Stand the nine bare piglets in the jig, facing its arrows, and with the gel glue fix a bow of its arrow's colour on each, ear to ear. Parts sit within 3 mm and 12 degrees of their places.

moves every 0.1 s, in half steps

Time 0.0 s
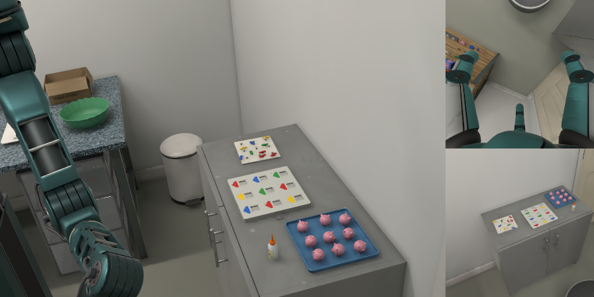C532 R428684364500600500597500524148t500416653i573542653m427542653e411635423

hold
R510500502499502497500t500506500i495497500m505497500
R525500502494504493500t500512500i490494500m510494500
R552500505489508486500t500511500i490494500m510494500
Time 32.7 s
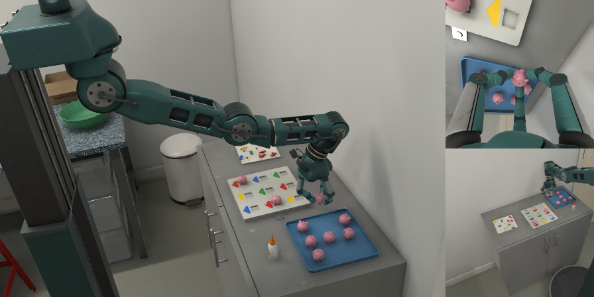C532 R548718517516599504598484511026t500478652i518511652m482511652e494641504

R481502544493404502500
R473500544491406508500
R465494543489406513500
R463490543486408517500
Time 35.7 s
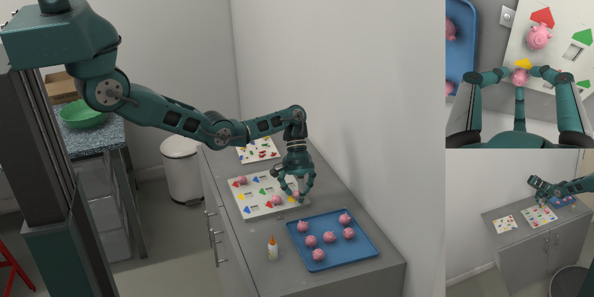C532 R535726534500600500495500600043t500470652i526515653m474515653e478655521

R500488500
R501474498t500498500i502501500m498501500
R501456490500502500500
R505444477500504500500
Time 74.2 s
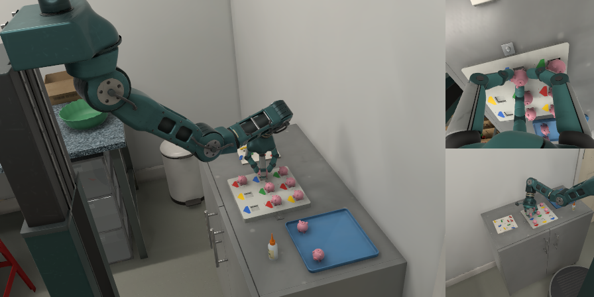C532 R510723564500600500586500448026t500479652i520511652m482510652e469663520

R498504499
R498510499
R498514499500502500500
R500514500t500506498i492495497m508495497
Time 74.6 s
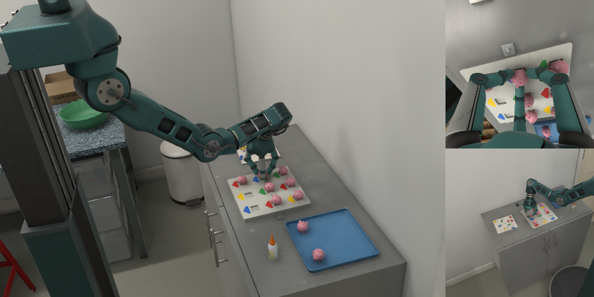C532 R509725564500600500585500448026t500479652i520511652m482510652e469663520

Rt500502499i497498499m503498499
Rt500499500i501500500m499500500
Rt500499500i501501500m499501500
Rt500498500i502501500m498501500
Rt500498500i502501500
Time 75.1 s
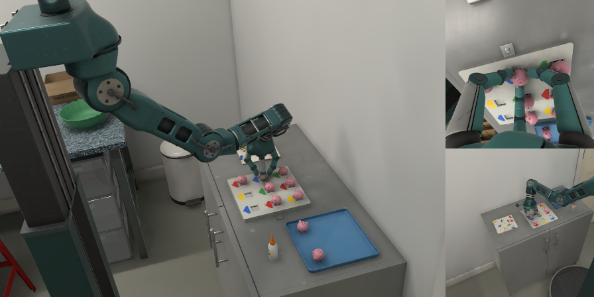C532 R509726564500600500585500447030t500477652i522512653m481511653e469663520

Rt500495500i505503500m494503500
Rt500494500i504502500m494503500
hold
hold
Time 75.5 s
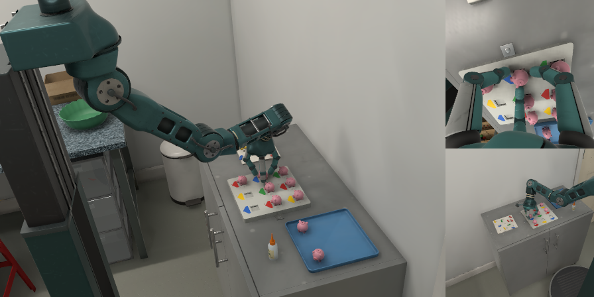C532 R509726564500600500585500447042t500471652i526515653m475514653e469663520

hold
hold
R500488500
R501474498t500498500i502501500m498501500
R502458494504508495500
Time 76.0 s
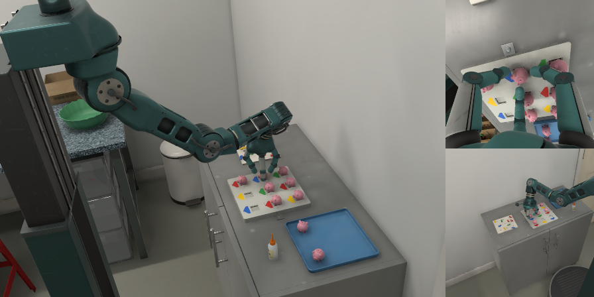C532 R509723564500600500585500448044t500470652i526515653m474515653e469664519

R503450484507518492500
R510452457510530489500
R519460428511538487500
R528476406507542490500
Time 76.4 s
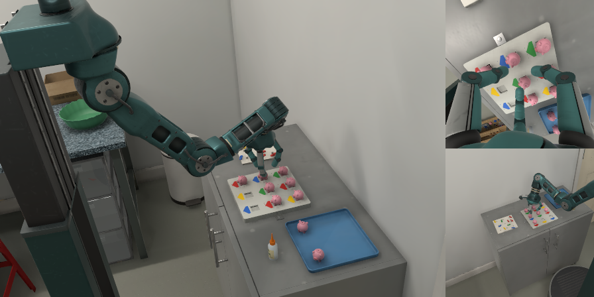C532 R512714556509599506573497432047t500468652i528516653m473516653e463671511

R534490393505544497500
R538498388501542503500
R538500388499540504500
R538500388498538506500
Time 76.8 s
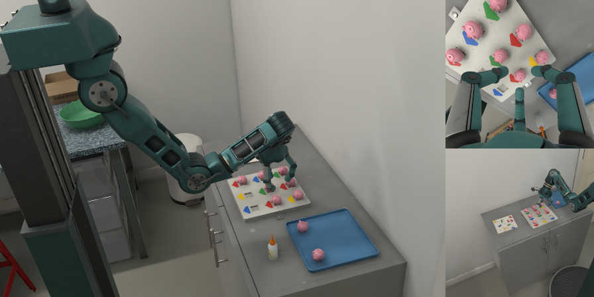C532 R520712532511599505549499413047t500468652i528516653m473516653e461674499

R536500390498538508500
R536500390498536508500
R536500388497534510500
R538500388497534510500
